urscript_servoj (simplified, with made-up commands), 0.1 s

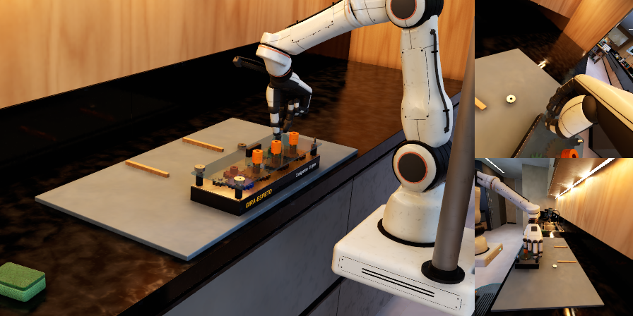R joints 8 7 113 -62 67 80, 555 -198 113, 1 -1 -100, 13 -99 1, 16, tips 21 47 176, 34 84 178, 8 83 177, -14 57 87, -30 57 78. Torso joints 526. Base. Camera -362 1471 736, 50 -79 -36, -83 -55 5
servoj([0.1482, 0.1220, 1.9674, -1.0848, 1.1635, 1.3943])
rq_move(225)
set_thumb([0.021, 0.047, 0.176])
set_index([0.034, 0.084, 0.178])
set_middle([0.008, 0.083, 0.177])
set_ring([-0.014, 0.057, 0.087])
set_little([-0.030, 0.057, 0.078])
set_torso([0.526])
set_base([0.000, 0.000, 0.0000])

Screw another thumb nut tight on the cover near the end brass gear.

servoj([0.1203, 0.2849, 1.7568, -1.1276, 1.5549, 1.5514])
rq_move(253)
set_thumb([0.023, 0.062, 0.171])
set_index([0.033, 0.078, 0.176])
set_middle([0.008, 0.078, 0.175])
set_ring([-0.015, 0.058, 0.083])
set_little([-0.030, 0.058, 0.075])
set_base([0.000, 0.000, 0.0001])
